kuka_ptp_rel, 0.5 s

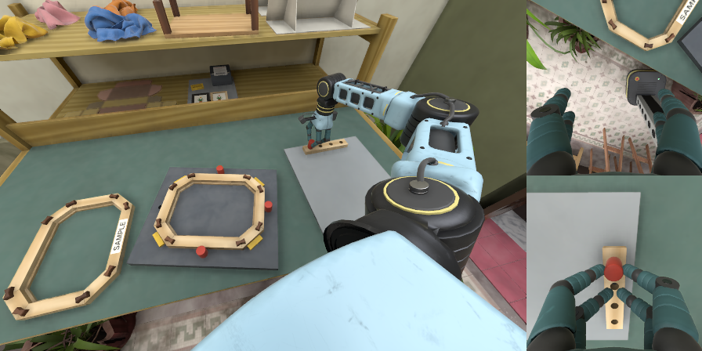R joints 64 81 -73 73 89 -80 16, 430 -573 923, 0 0 -100, 91 -40 0, 20, tips 19 -18 130, 19 18 130, -19 11 129, -19 -9 129. L joints 101 95 -80 126 -78 107 -58, 332 380 1103, 0 0 -100, 0 -100 0, 112, tips 19 66 131, 19 -66 131, -19 -66 131, -19 66 131. Torso joints 734. Base. Head -39 52. Camera 111 -48 1428, 48 -39 -79, -62 -78 0

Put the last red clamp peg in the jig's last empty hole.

R: PTP_REL {A1 0.41, A2 0.17, A3 0.31, A4 0.26, A5 -0.12, A6 -0.71, A7 0.10}
R: GRIP(2.8)
R: SET_thumb({thumb_x 0.0, thumb_y 11.1, thumb_z -6.4})
R: SET_index({index_x 0.0, index_y -15.3, index_z -11.7})
R: SET_middle({middle_x 0.0, middle_y -14.7, middle_z -10.0})
R: SET_ring({ring_x 0.0, ring_y 14.2, ring_z -10.2})
